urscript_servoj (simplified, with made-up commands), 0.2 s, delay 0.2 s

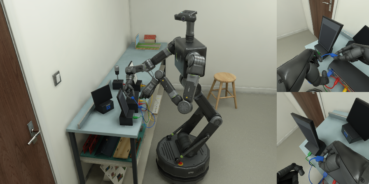R joints 51 13 -56 84 60 -66 66, 472 103 153, -41 64 -64, 90 17 -41, 6, tips 14 32 124, 15 62 125, 7 45 63, -10 43 55, -22 42 51. L joints 17 23 -36 135 0 -107 107, 394 124 164, 34 -46 -82, -60 -78 19, 20, tips 17 -23 106, 17 -70 108, 6 -44 75, -10 -40 66, -21 -39 59. Torso joints 365. Base. Camera 592 1742 1078, -9 -88 -47, -99 13 -5
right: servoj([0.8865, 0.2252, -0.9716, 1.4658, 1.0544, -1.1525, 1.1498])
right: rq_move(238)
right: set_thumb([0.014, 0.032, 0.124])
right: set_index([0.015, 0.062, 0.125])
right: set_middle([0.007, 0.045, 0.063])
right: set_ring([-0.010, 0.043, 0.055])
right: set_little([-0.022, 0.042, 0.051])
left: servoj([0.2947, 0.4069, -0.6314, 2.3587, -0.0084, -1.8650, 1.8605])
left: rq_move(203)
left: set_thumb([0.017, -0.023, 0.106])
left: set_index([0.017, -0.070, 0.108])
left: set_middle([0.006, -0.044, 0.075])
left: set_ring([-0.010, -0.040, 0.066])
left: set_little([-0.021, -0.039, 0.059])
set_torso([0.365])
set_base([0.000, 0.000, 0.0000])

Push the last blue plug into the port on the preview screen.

right: servoj([0.8288, 0.3637, -0.9233, 1.6431, 0.9851, -1.1091, 1.2272])
right: rq_move(255)
right: set_thumb([0.015, 0.044, 0.120])
right: set_index([0.017, 0.051, 0.122])
right: set_ring([-0.010, 0.044, 0.055])
right: set_little([-0.022, 0.042, 0.050])
left: servoj([0.4700, 0.4457, -0.5892, 2.3266, 0.2699, -1.8215, 1.6683])
left: set_index([0.017, -0.071, 0.108])
left: set_ring([-0.010, -0.040, 0.065])
